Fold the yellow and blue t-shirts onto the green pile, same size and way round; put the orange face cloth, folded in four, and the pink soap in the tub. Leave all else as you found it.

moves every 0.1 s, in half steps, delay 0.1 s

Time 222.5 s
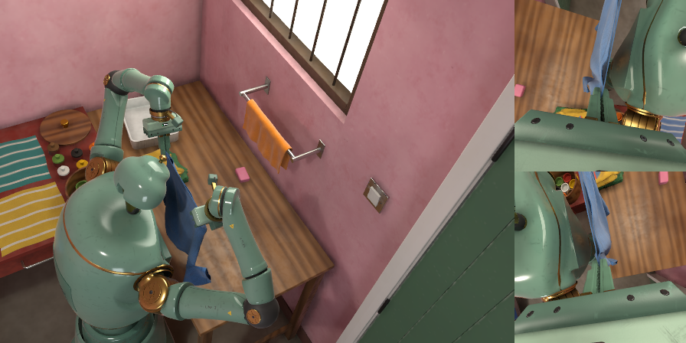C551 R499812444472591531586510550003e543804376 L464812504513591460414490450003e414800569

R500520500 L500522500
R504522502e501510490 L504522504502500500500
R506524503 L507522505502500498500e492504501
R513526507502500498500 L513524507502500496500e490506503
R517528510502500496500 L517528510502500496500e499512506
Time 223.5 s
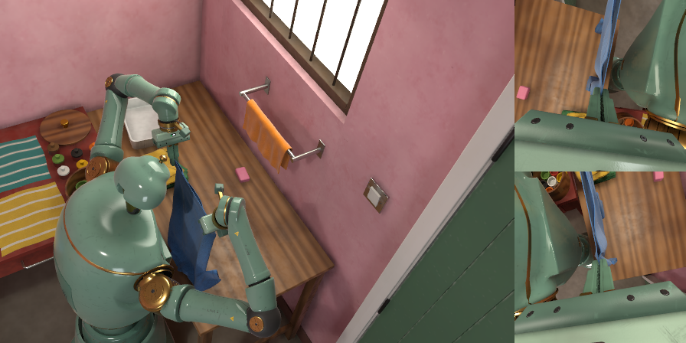C551 R507827449476591533586504551003e545812373 L473827509517591463414496450003e415807573

R537536522503500494500 L536538520503500494500
R537538522503500494500 L536538520503500494500
R537540522503500494500 L537538522503500494500
R539542522503500494500 L539542522503500494500
R541542522505500493500 L539544522505500493500
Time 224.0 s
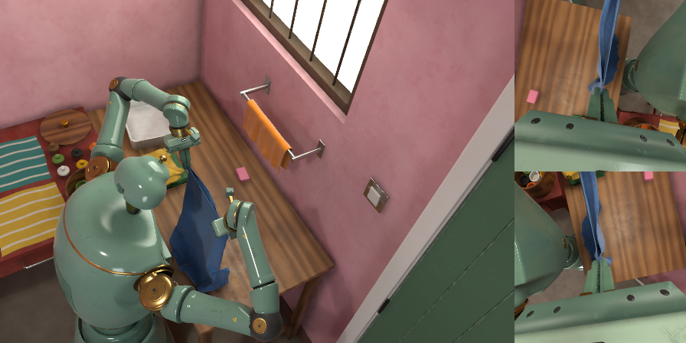C551 R517838455480591535586499551003e547818373 L483838515521591465413501450003e417812575

R539544522505500493500 L539544522505500491500e506512503
R539544522505500493500 L539542522503500492500
R539544524503500494500 L539542522503500494500
R539544524503500494500 L541544524503500494500
R539544524503500492500 L541544524503500494500
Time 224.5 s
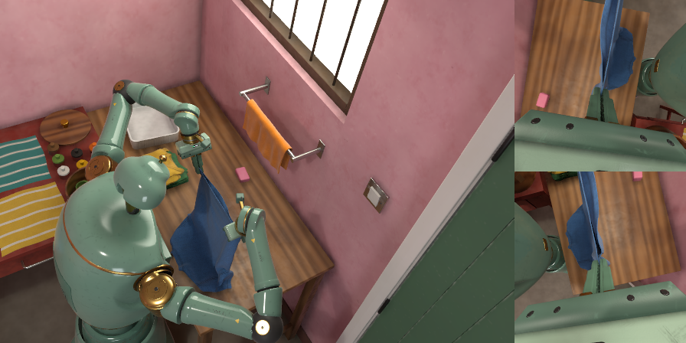C551 R528850461485591538586493551003e549824373 L493850521526591469414508450003e421816576

R539542522505500491500 L539544522503500492500
R539542522505500493500 L539542522505500491500
R539544522503500494500 L539544522505500491500
R539544522503500494500 L539544522503500494500
R537546522505500493500 L539544522503500494500
